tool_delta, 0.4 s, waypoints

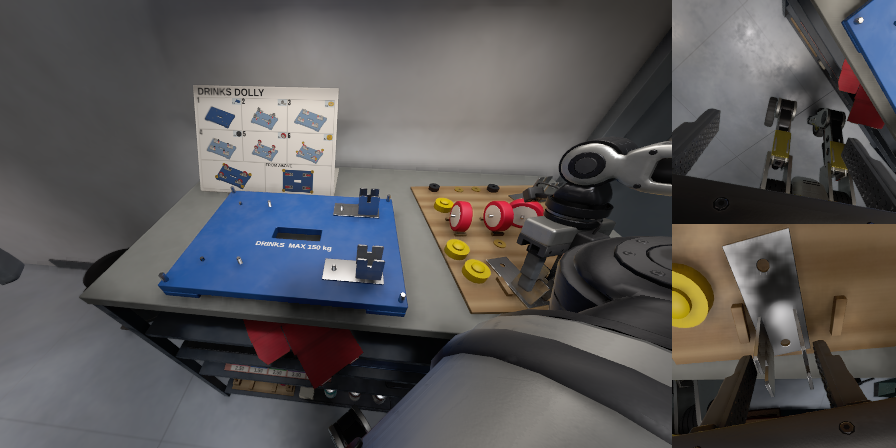R 368 343 232, 5 96 -26, 98 0 18, 52. L -327 149 80, 0 100 0, 83 0 56, 110. Base. Head -34 42. Camera 1258, 0 67 74, 100 0 0

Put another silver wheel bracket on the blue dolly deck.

R502500508500500500500 L500500500 B500500500
